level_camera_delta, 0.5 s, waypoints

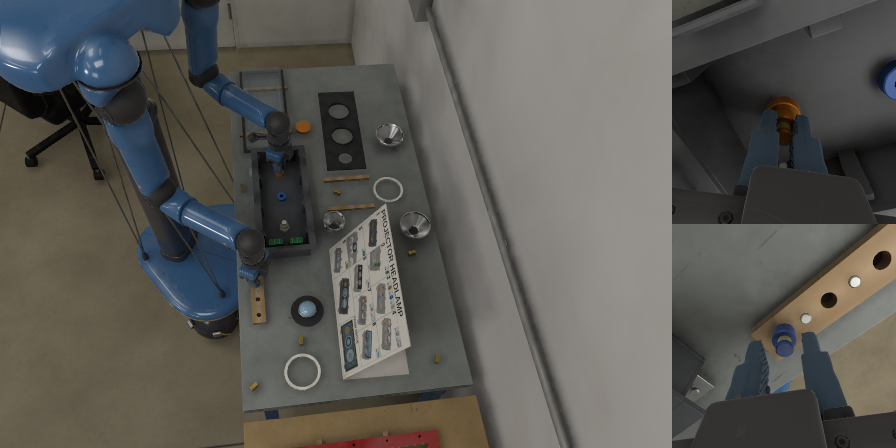R -155 1528 709, 0 100 0, -38 0 -92, 29. L -108 1540 1134, -1 100 -1, -38 -1 -92, 13. Base. Camera 1587, 5 86 51, 100 -6 0

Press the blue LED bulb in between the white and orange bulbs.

R500518502500500500471 L500500502500499500487 B500500500
